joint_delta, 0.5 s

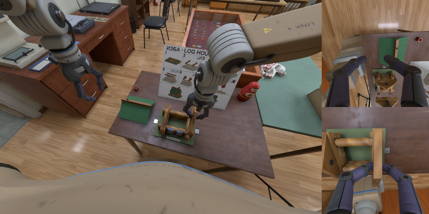R joints 109 9 -110 109 -69 12 -67, 332 -116 145, -1 -3 -100, -23 -97 3, 8, tips 0 -10 146, 0 15 146. L joints 135 37 -121 120 -71 28 -22, 341 275 255, 0 0 -100, 99 -17 0, 36, tips 0 26 146, 0 -26 146. Torso joints 522. Base. Head 5 57. Camera 89 8 578, 54 5 -84, 9 -100 0

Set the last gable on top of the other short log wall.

R479483488493512473477492t500512495i500481492 L500501500500500500500501i500500500 B500500500
